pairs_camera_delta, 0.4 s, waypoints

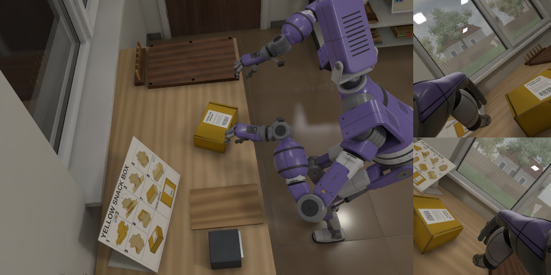R 166 -281 1783, -29 60 75, -95 -10 -29, 28, tips 15 25 124, 21 68 125, 4 69 125, -12 69 121. L 108 7 1565, -45 43 78, 86 45 25, 21, tips 15 -29 124, 21 -65 125, 4 -65 125, -13 -65 121. Base. Camera 1429, -7 -60 -80

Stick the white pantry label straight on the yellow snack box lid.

done
